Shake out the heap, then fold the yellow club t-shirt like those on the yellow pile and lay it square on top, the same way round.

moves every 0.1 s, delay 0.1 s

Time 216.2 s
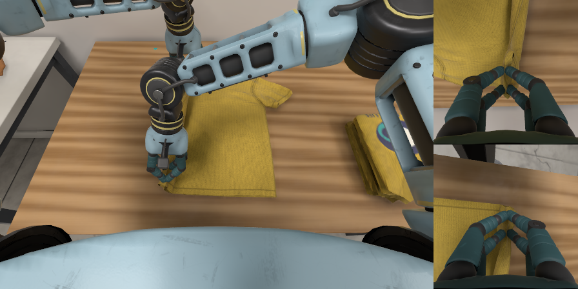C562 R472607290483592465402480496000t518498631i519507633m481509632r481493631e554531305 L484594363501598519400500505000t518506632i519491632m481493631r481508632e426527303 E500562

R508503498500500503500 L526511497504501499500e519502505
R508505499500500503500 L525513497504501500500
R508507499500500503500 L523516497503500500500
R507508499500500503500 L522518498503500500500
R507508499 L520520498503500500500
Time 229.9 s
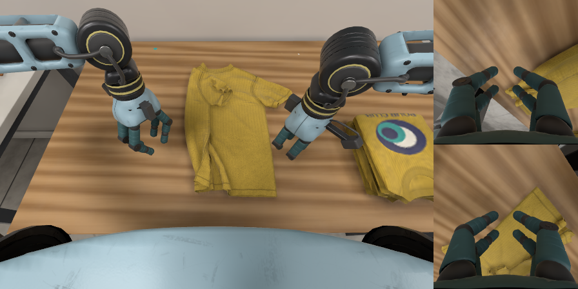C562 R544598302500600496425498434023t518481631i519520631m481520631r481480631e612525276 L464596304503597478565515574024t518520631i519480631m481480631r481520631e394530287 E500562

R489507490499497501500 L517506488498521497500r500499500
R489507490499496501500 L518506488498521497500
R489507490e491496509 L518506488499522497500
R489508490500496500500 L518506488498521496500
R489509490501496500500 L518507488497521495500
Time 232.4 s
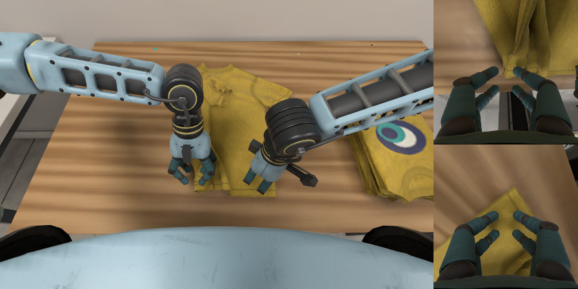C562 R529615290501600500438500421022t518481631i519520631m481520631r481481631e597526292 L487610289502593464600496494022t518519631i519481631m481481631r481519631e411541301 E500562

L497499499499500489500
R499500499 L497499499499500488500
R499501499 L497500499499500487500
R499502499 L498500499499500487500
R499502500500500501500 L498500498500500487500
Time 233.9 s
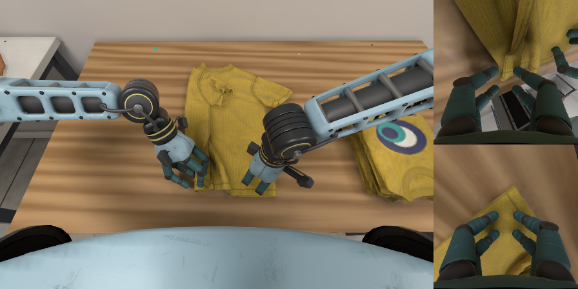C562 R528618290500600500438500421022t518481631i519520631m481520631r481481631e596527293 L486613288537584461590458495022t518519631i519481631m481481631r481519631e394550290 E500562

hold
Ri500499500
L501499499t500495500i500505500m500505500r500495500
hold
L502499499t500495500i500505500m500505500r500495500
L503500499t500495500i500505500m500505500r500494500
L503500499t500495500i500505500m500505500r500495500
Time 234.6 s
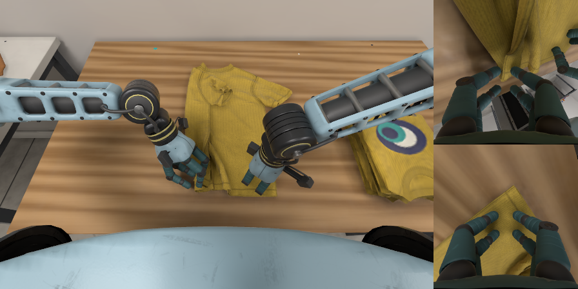C562 R528618290500600500438500421022t518481631i519519631m481520631r481481631e596527293 L487613288537584462590458495012t518514631i519486631m481485631r481515631e394550290 E500562

L503500499t500495500i500505500m500505500r500495500
L503500499t500495500i500505500m500505500r500494500
L503500499501499500500t500495500i500505500m500505500r500495500
L504500499t500495500i500505500m500505500r500495500
Rt500499500 Lt500494500i500505500m500505500r500494500
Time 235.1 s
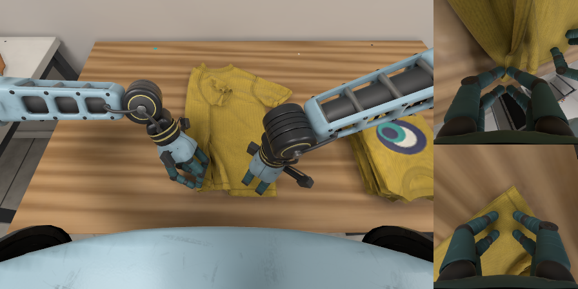C562 R528618290500600500438500421022t518481631i519519631m481520631r481481631e596527293 L488613288538585462590458495000t518508632i519491631m481492631r481507631e395550291 E500562

L503500499t500493500i500506500m500505500r500494500
Lt500495499i500505499m500506500r500494499
Lt500495498m500504499r500496498
Ri500500499 Lt500484492i500522489m500519490r500480489
Lt500475485i500535478m500532478r500467478
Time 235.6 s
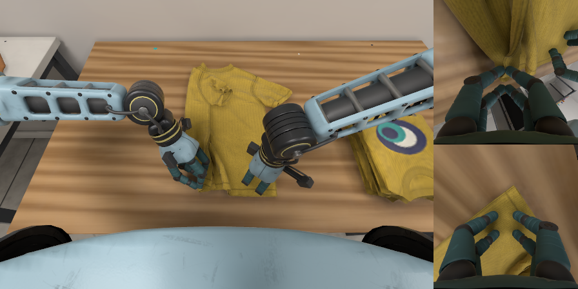C562 R528618290500600500438500421022t519481631i519519630m481520631r481481631e596527293 L489613288538585463590458495000t518506633i519491633m481495632r481504632e396550291 E500562

Rt501500500 Lt500468478i500543466m500540467r500459467
Ri500501500 Li500542467m500539469
Lr500461468
Ri500500501
Rr500500501
Rt499500500m500500501
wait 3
L498499499500500501500
L494498499
Rr500499500 L489497498500500502500
Ri500501500m500500499 L484496497500501503500
L481496497500501503500
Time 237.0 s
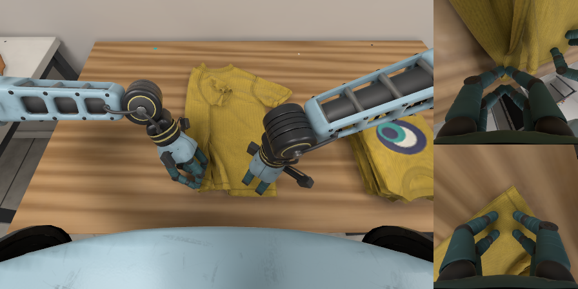C562 R528618290500600500438500421022t518481631i519519631m481519631r481481631e596527293 L487613288537585462591459495000t518506633i519491633m481495632r481504632e394549290 E500562

L479496497500500504500
L478497497500500504500
L477497497500500504500
L476498497500501504500
Rr500499499 L476499496500501505500
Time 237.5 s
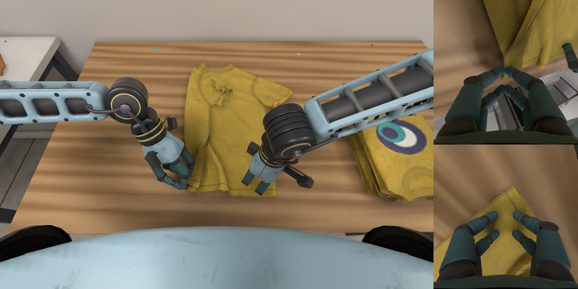C562 R528618290500600500438500421022t518481631i519519631m481519631r481481631e596527293 L478611287532587463593463495000t518506633i519491633m481495632r481504632e388548284 E500562

L477500496500501505500
L477500496500500506500e490495488
L477501496500500506500e491496488
Rm500500501r500500501 L477501496500500506500e493495487
L477502497500500506500
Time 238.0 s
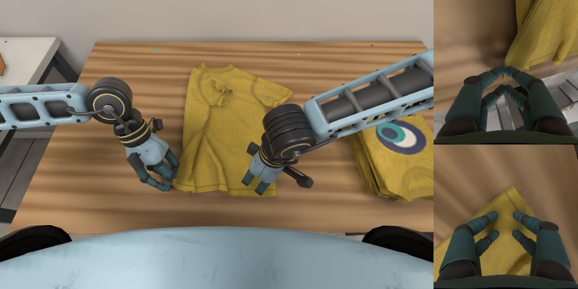C562 R528619290500600500438500421022t518481631i519519631m481519631r481480630e596528293 L468612286526589463595470495000t518506633i519491633m481495632r481504632e384547278 E500562

L477502497500500506500
Rt501501501 L477503496500500506500
L477504496501500506500
L478505497501500506500
L480505497500500506500
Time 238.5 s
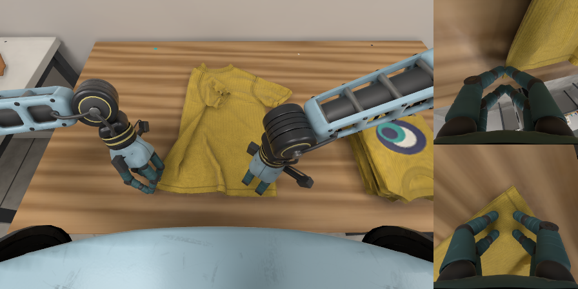C562 R528618290500600500438500421022t519481632i519519631m481519631r481481631e596527293 L459613285519591463597477495000t518506633i519491633m481495632r481504632e381547272 E500562

L484504497
Rr500501500 L488503497500501504500
Rt499500499 L493502498
Rm500500499
Rt499499499
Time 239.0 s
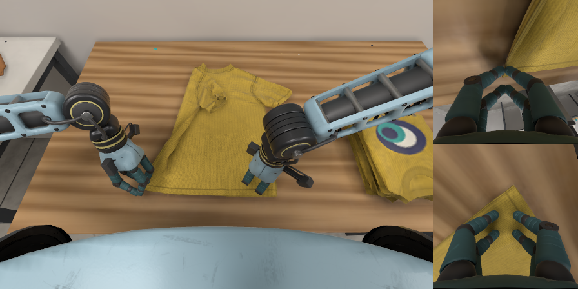C562 R529618290500600500438500421022t519481631i519519631m481519631r481481631e596527293 L453615284514592463598483494000t518506633i519491633m481495632r481504632e379547270 E500562

L500500499500500500500
Ri500500501
Ri500500501
Ri500500501
Ri500500499m500500501r500499500
hold
R501498500 L501499499
R502492500i500501500 L502497499500500501500
R503484501 L503494499500500502500
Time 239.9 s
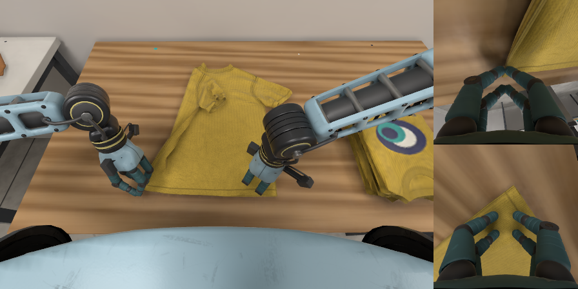C562 R529618290500600500438500421022t518481631i519519631m481519631r481481631e597527293 L453615284514592463598483494000t518506633i519491633m481495632r481504632e379547270 E500562

R504476502 L504492498500500503500
R505474504500498500500 L506490498501500504500
R504477506501494500500 L507488497501500504500
R503481509501490499500 L508487497501499505500
R501485513501487499500 L509487498500499505500
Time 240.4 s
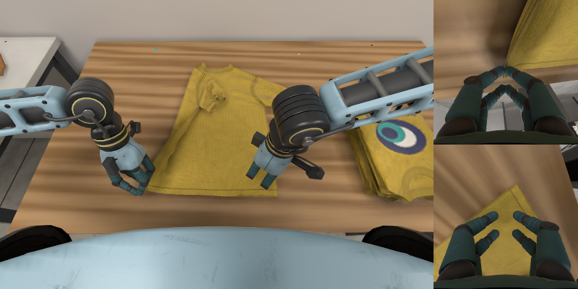C562 R530609293500600501442500418023t518481631i519519631m481519631r481480631e600524288 L455611284509593464599488494000t518506633i519491633m481495632r481504632e381545273 E500562

R501487516501485499500 L510488498500500505500
R501489519502485499500 L511489498500500505500
R501490521502484499500 L512489498500500505500
R501490523502485499500 L513489497500500505500
R500491524502485499500 L513490497500500506500
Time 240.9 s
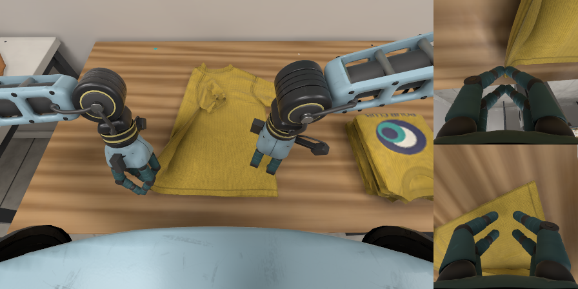C562 R530604300501600502461503408023t518481631i519519631m481519631r481480631e601523288 L459606283502593464600495494000t518506633i519491633m481495632r481504632e386543280 E500562

R500492526502485499500 L514491497500500506500
R500493527502485500500 L514492498500500505500e519488520
R500494528502485500500 L515493498500500505500e520490520
R500494528502485500500e495499503 L515494498500500505500
R500495529502485499500 L515495498501500505500
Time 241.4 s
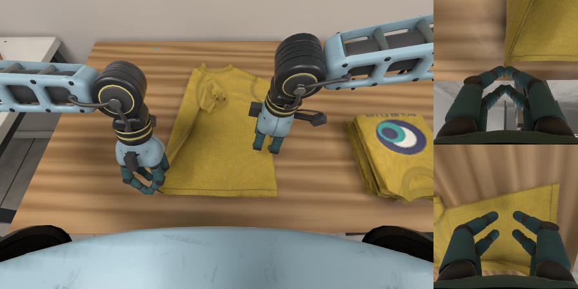C562 R530601312501600504481505402023t518481631i519519631m481519631r481480631e600523288 L464603282495593464600503494000t518506633i519491633m481495632r481504632e393539288 E500562

R499495529503484499500 L515496498501500505500
R499497528503485499500 L515497498501500505500
R499497527502485499500 L516498498500500505500
R499498526502485499500 L516499498500499505500
R498498525502485499500 L516500498500500505500
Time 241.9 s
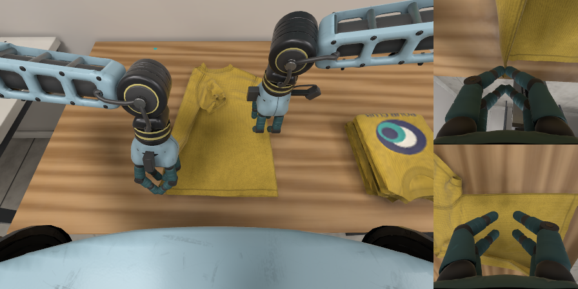C562 R530600323501600507503507400023t518481631i519519631m481519631r481480631e597524291 L470602282488593465599511494000t518506633i519491633m481495632r481504632e402537295 E500562

R497499524502485499500 L515502498500500505500
R496499523502485499500 L515503498501500505500
R494500522502485499500 L515504499501500505500
R493500522502485499500 L515505499501500505500
R491500522502484499500 L515506499500500505500
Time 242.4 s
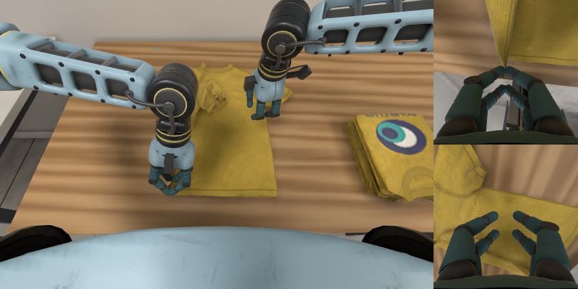C562 R528600333501600509524508403023t518481631i519519631m481519631r481480631e593525294 L476603282481592465598518494000t518506633i519491633m481495632r481504632e412536301 E500562

R490500522502484498500 L514507499500500505500
R489501521502485498500 L513508499500499505500
R488501521502485498500 L513509499501500505500
R486502521501485499500 L512510499501500505500
R485502521501485499500 L512510499501500505500
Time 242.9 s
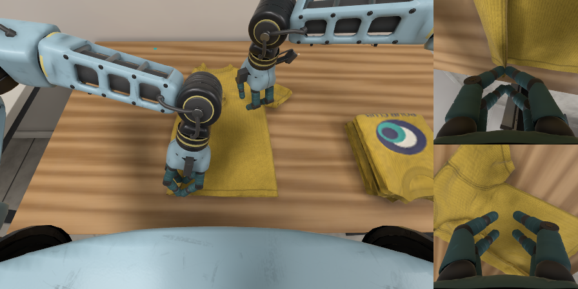C562 R524600342501599511545509411023t518481631i519519631m481519631r481480631e587527298 L482606282474590465596526495000t518506633i519491633m481495632r481504632e423537305 E500562

R484502522502485499500 L511511499501500505500
R484503522502485498500 L510511499500500505500
R483504521502485498500 L510512500500500505500
R482504520502485498500 L509512500500500505500
R483504519502486499500 L508512500501500505500
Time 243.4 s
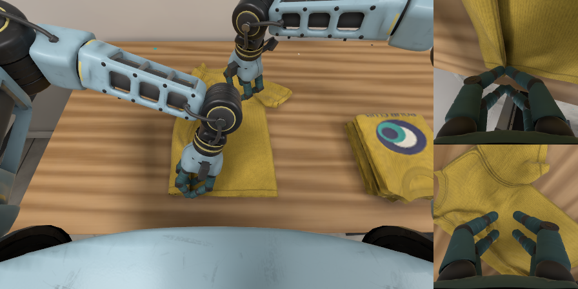C562 R517602351501599512562509422023t518481631i519519631m481519631r481480631e578530302 L486611282467588466594533494000t518506633i519491633m481495632r481504632e432540307 E500562

R485504517502487499500 L507511499501500504500
R488504513501490499500 L505509499501500503500
R491502509501493499500 L503507499
R494501504501496500500
hold
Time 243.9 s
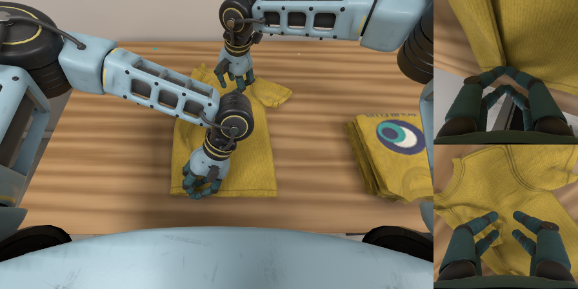C562 R513603357501599513572508432023t518481631i519519631m481519631r481480631e572533304 L488615282463587466593537495000t518506633i519491633m481495632r481504632e436542308 E500562

hold
hold
R494501497499500500500
R488502495497500500500m500501500
R479505492495500500500
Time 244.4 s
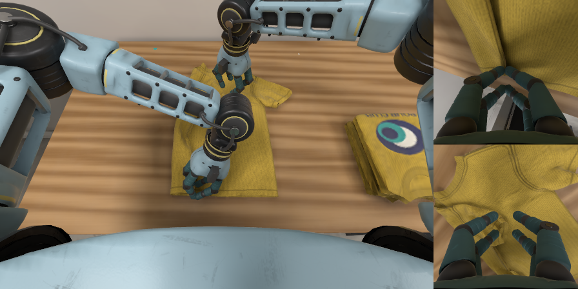C562 R511604357501599513573508432023t518481631i519519631m481519631r481480631e571533305 L488615282463587466593537495000t518506633i519491633m481495632r481504632e436542308 E500562

R475509490494500500500t500499500i500501500m500502500r500499500
R474514489492500500500
R476519490491500501500
R483522492493500501500i500501500r500499500
R489523494
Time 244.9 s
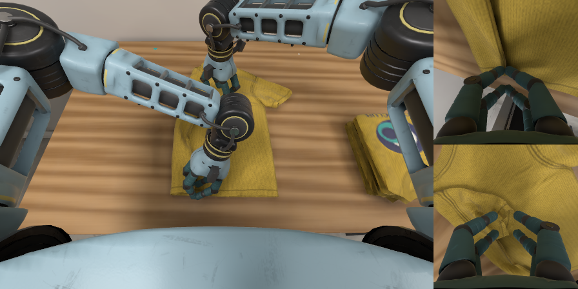C562 R502610353500600502573501431024t518480631i519520631m481521631r481480631e561539306 L488615282464587466593537495000t518506633i519491633m481495632r481504632e437542308 E500562

R495522496498500500500
R498518497e493509501
R499512498e495504500
hold
hold
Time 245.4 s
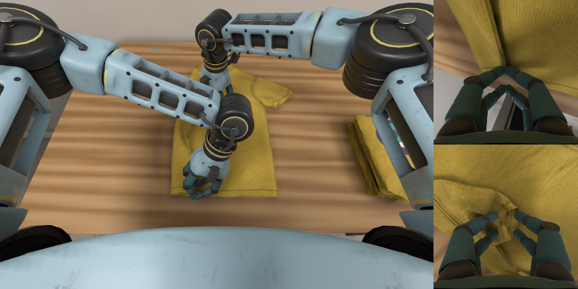C562 R500617352500600500573500431025t518480631i519521631m481521631r481479631e559542307 L488615282464587466593537495000t518506633i519491633m481495632r481504632e437542308 E500562

R500500499
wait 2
Rt500504500i500496500m500494500r500505500
hold
Ri500495500r500505500
Rt500504501i500495501m500494500r500505500
Rt500504501m500494500r500505500
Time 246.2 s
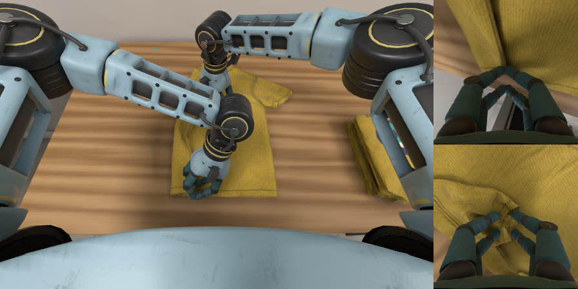C562 R500617352500600500573500431017t518483631i519517631m481516631r481484631e559542307 L488615282464587466593537495000t518506633i519491633m481495632r481504632e437542308 E500562

Rt500504500i500495500m500494500r500505500
Rt500506500i500494500m500494500r500505500
Rt500506500i500494500m500494500r500505500
Rt500506500i500494500m500494500r500505500
Rt500506500i500494500m500494500r500506500
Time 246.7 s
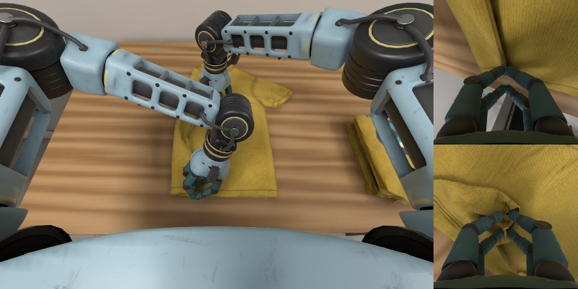C562 R500617352500600500573500431003t518491632i519510632m481508632r481490631e559542307 L488615282464587466593537495000t518506633i519491633m481495632r481504632e437542308 E500562

Rt500506499i500494499m500493499r500506499
Rt500507499i500493499m500493499r500507499
Rt500503499i500496499r500506499
Rt500513494i500482492m500482491r500518492
Rt500523487i500468480m500468479r500532480
Rt501530480i500458467m500458465r500542467
hold
Rm500459466
Rt500530480
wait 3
R502497499
R503494500501499500500
R505491502502499500500
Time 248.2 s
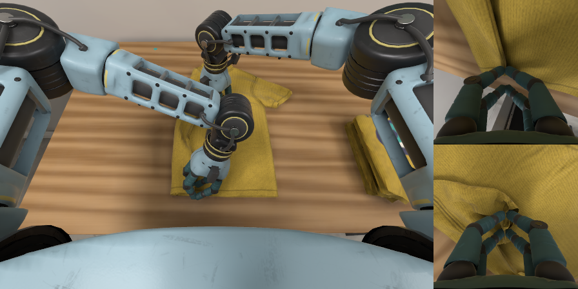C562 R501617352500600500573500432000t518493632i519508633m481506633r481491633e559542307 L488615282464587466593537495000t518506633i519491633m481495632r481504632e437542308 E500562

R507490503503499500500
R509491505503499500500
R511494506503497500500
R513498507503496500500
R513500507503495500500
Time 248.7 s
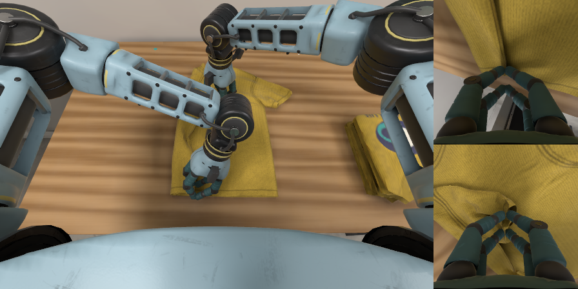C562 R504614355500600504575503434000t518493632i519508633m481506633r481491633e563540306 L488615282464587466593537495000t518506633i519491633m481495632r481504632e437542308 E500562

R513503508502494500500
R511504507502494500500
R510505506
R508504505501497499500
R505503503501498499500
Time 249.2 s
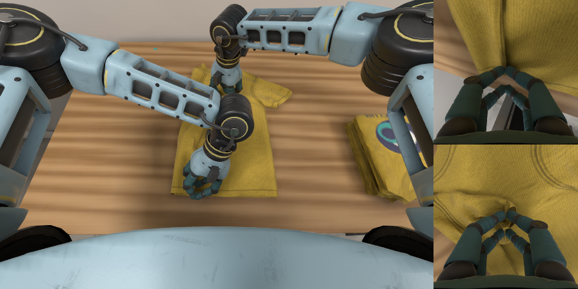C562 R509615358500600506579504439000t518493632i519508633m481506633r481491633e565540306 L488615282464587466593537495000t518506633i519491633m481495632r481504632e437542308 E500562

hold
hold
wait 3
Rt500529481i500459469m500460468r500541469 L500498499t500470480i500542468m500538470r500462469
Rt500520488i500470480m500471479r500530480 L500497499t500480487i500531480m500527481r500473481
Rt500503495i500492493m500494493r500508493 L500496500t500498495i500509493m500505494r500496494
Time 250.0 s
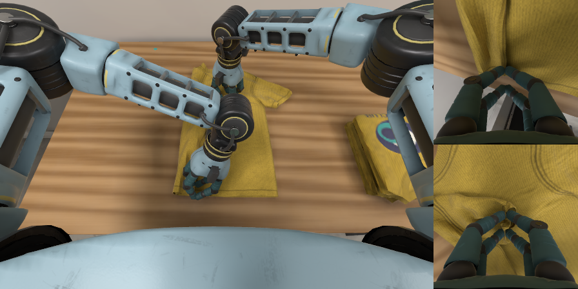C562 R509616358501600507580504440000t518493632i519508633m481506633r481491633e565541306 L488615282464587466593537495000t518506633i519491633m481495632r481504632e436542308 E500562

Rt500491498i500507498m500510498r500493498 Lt500510498i500493498m500490499r500512499
Rt500490499i500510499m500511499r500491499 Lt500511499i500490499m500489500r500513500
Rt500489501i500511501m500512500r500489500 L500499499t501512500i500488500m500490501r500511501
Rt500495501i500507501m500507500r500494500 Lt500505500i500494500
Rt500499500i500502500m500502500r500498500 Lt500501500i500498500
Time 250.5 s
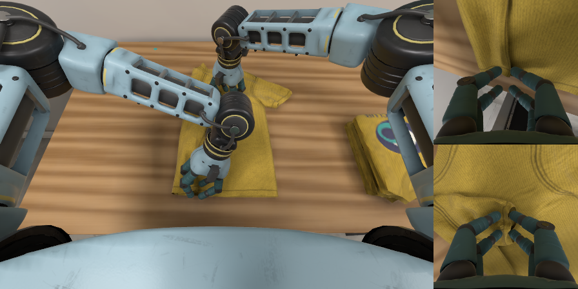C562 R509616358501600507580504440018t518482631i519517631m481517631r481483631e565541306 L488614282464587466593537495019t519518631i519483631m481485631r481516631e436542308 E500562

hold
Rt500503499i500495499m500496499r500504499
R500498499t500504499i500493498m500493498r500506498 L500498499m500499500r500501500
R501490499i500495499m500495499r500504499 L501492499
R502480499t500499500i500501500m500501500r500499500 L502485500t500501500i500499500m500498500r500502500
R503473500500501501500t500496501i500506501m500506501r500495501 L504480500
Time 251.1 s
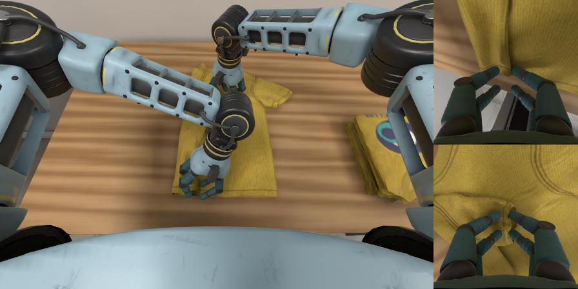C562 R509615358500600507580504440011t518485630i519513630m481513630r481486630e566540306 L488613282464587466593537495019t518518631i519482631m481483631r481518631e436541308 E500562

R505470501500503501500 L506478500
R506477502500509502500r500496501 L508483500499500499500i500499500
R508486503501515502500 L509490500499500498500
R509494502501518503500 L510496500499500497500
R510497502501520503500 L510498499499500497500
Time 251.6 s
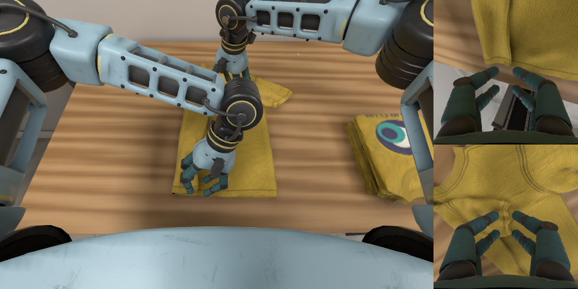C562 R511606359499600508573506432021t518481631i519518631m481519631r481481631e569536305 L491606282465587466593536495021t518519631i519481631m481481631r481519631e437538308 E500562

R510498502501521504500 L511499499500499497500
R511498502501521503500 L511499499500499497500
R511498502501521503500 L511499500500500496500
R512498502501521503500 L511499500499500496500
R512498502501521504500 L511499500499500496500
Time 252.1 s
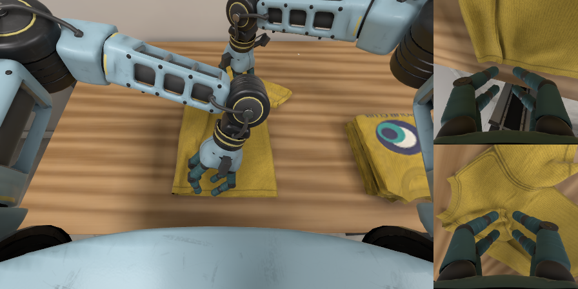C562 R516605361497599510550510414021t518481631i519518631m481519631r481481631e573535304 L495606282469588465595531495021t518519631i519481631m481481631r481519631e439539308 E500562

R513498502501521504500 L511500499499500496500
R513498501501521504500 L511500499
R513498501501521503500 L511499499500500497500
R513498501501521503500 L512499500500500496500
R514498501501520503500e509495496 L512499500499500496500
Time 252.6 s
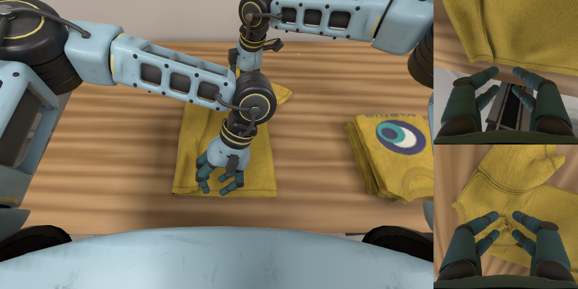C562 R521605362495599512522513403021t518481631i519518631m481519631r481481631e578534303 L500606282473589464596527494021t518519631i519481631m481481631r481519631e441540308 E500562

R515499502501520503500 L512499500499500496500e505501500
R515499502501521503500 L512499499499499496500e505500500
R515499501501521503500 L512499499500499496500
R515498501501521504500 L513500499500500496500
R515498501501521504500 L512500499500500497500
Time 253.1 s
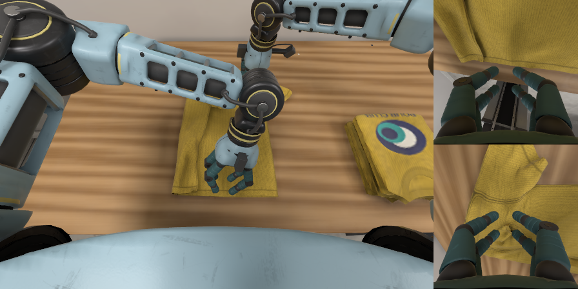C562 R527604363495599515493515401021t518481631i519518631m481519631r481481631e583532301 L505606283478590463597522495021t518519631i519481631m481481631r481519631e443541308 E500562

R516499501501521503500 L513500499499500497500
R517499502501521503500 L513500499499500496500
R516499501501520503500 L513499499499500496500
R516499501501521503500 L513499499500500496500
R516499501501521503500 L513499499500500496500
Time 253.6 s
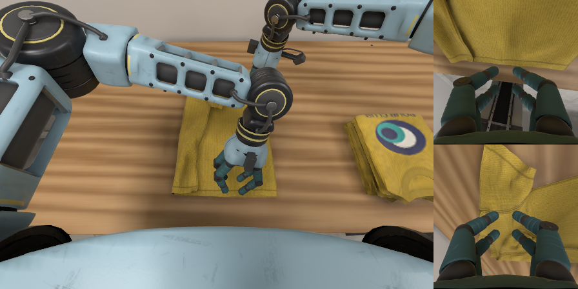C562 R534604364494598518464515408021t518481631i519518631m481519631r481481631e588531299 L511606283482591462598517494021t518519631i519481631m481481631r481519631e446542308 E500562

R517499501501521503500 L513500498500500496500
R517499501501521504500 L514500498499499496500
R517499502501521504500 L514500499
R517499502501521503500 L514499499499500497500
R517499502501520503500 L514499498500500496500
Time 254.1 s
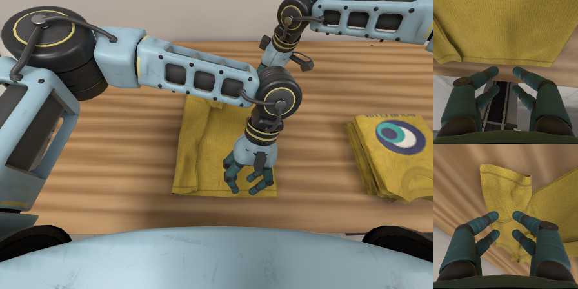C562 R541604365495598521438514423021t518481631i519518631m481519631r481481631e592531296 L517606282486591461599512495021t518519631i519481631m481481631r481519631e450543307 E500562

R517499501501520503500 L514500498500500496500
R517499501501521503500 L514500498500500496500
R517499501501521503500 L514500498499500496500
R518499502501521503500 L514499498499500496500
R517499502501521503500 L515499498500500496500
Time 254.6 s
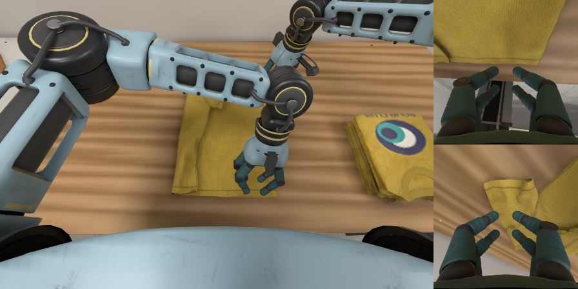C562 R548604366498597524418511444021t518481631i519518631m481519631r481481631e595530294 L523606282491591460600507494021t518519631i519481631m481481631r481519631e453544307 E500562

R517499502501521503500 L515500498500500496500
R517500501501521503500 L515500498500499496500
R517500502501521503500e504498496 L515500498499499496500
R518500502501521504500e504498496 L515500497
R518504502502521504500 L516504497500500497500
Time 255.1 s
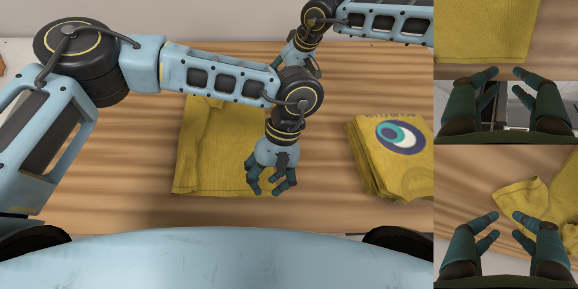C562 R555604367500597525405508471021t518481631i519518631m481519631r481481631e598530292 L529606281496591459600502495021t518519631i519481631m481481631r481519631e456546306 E500562

R518509502502520505500 L517509496
R518516502502519505500 L517514497500500499500
R517520502501517504500 L516517496
R514519501501514503500 L513517497
R510515501501511503500 L510513497
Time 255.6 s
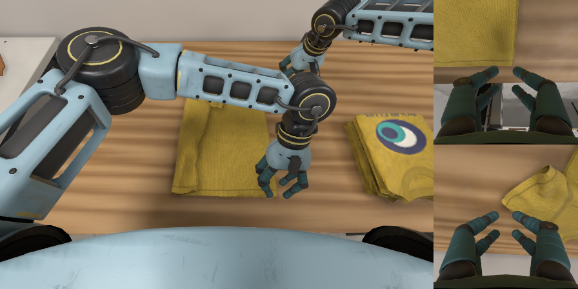C562 R563609368501596527400502498021t518481631i519518631m481519631r481481631e600532291 L536610280497591459600501495021t518519631i519481631m481481631r481519631e463549304 E500562

R505509500 L505508498
hold
hold
hold
hold
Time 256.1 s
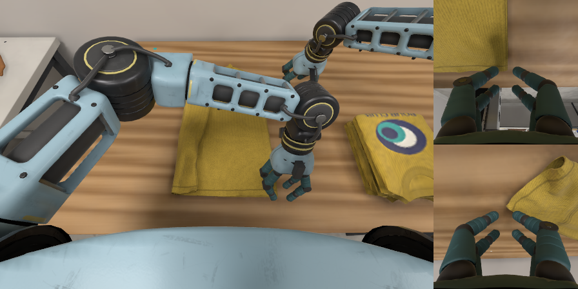C562 R565612369501596528400499505021t518481631i519518631m481519631r481481631e601533291 L539613280497591459600501495021t518519631i519481631m481481631r481519631e465550304 E500562

hold
hold
R499498499
hold
L498500499
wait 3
R498501498 L500501499
R498504498 L500502499
R498505498500501499500 L501503499
R498506499 L501504499
